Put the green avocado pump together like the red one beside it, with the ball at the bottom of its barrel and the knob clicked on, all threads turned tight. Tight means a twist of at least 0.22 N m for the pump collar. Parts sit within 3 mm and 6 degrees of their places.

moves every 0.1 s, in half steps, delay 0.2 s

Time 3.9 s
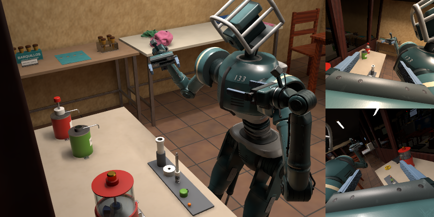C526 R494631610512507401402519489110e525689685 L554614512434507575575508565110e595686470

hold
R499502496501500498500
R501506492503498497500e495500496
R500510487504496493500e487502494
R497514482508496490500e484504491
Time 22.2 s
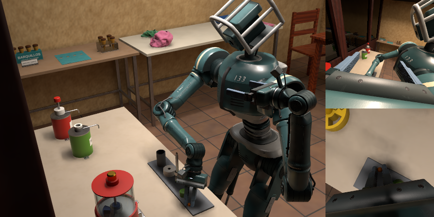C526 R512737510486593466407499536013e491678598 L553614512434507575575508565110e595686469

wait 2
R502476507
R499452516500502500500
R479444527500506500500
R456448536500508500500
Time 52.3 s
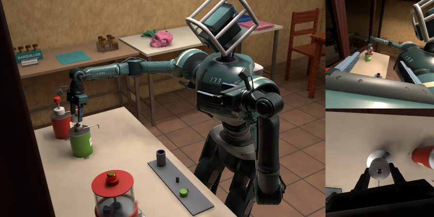C526 R384693618486598487429499570052e455647665 L530614510434507575575508565110e571686468

R503506503512500489500
R503506503513500487500
R503506503513500485500
R502504501509500491500
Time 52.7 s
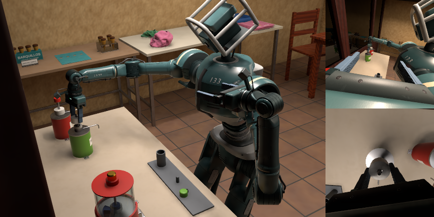C526 R384695619493600494429499570052e453646660 L530614510434507575575508565110e571686468

hold
hold
hold
R499504502503468499500
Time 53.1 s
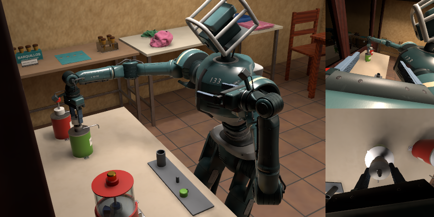C526 R385695619499600500429499570052e451646655 L530614510434507575575508565110e571686468

R499506502503434497500
R500506500501414498500
R498506499500402500500
R498506499500394500500
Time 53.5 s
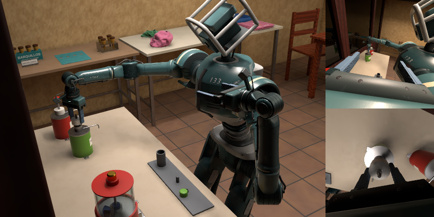C526 R384696619500600501414500550052e450645654 L530614510434507575575508565110e571686468

R498506499500394500500
R500508500500394500500
R500508500500392500500
R500508500500394500500
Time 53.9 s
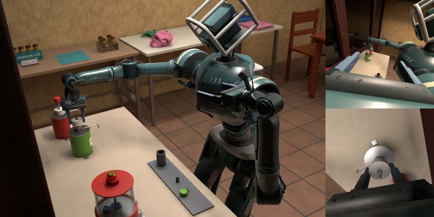C526 R384698619500600501406501465052e450645653 L530614510434507575575508565110e571686468

R501508498500394500500
R501508498500394500500
R500506500500396500500
R500506500500406500500
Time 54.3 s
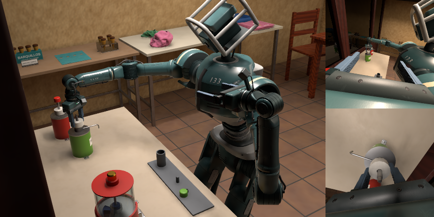C526 R384700619500600501461501408052e450646654 L530614510434507575575508565110e571686468

R500504500501424498500
R500502500501456498500
hold
R500500500500498500500
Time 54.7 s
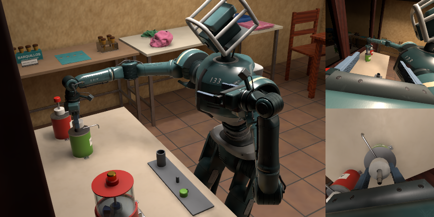C526 R384701619500600501524501403052e450646654 L530614510434507575575508565110e571686468

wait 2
R498502499
R499506497
R499508497
R499510497
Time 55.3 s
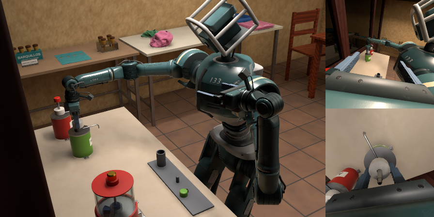C526 R384701619500600501526501404052e450646653 L530614510434507575575508565110e571686468

R500508500
R500506500
hold
hold
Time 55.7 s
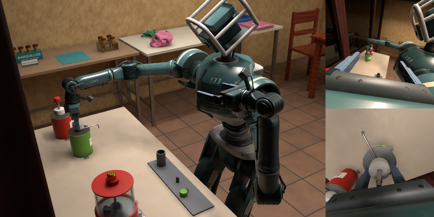C526 R384703618500600501526501404052e450646653 L530614510434507575575508565110e571686468

R498504499499530502500
R497504501499564502500
R497504501500586500500
R498504499500598500500
